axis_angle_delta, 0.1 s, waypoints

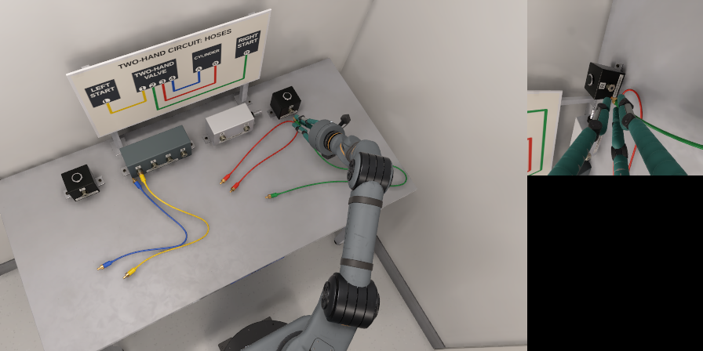R 712 -390 75, 77 3 -63, -29 -87 -40, 17. Camera 175 185 1326, 30 -27 -91, -46 -88 11

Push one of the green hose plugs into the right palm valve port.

position: 1.6 -0.3 -1.7; rotation: -0.57 -0.46 -0.68 0.6; gripper: 0.0
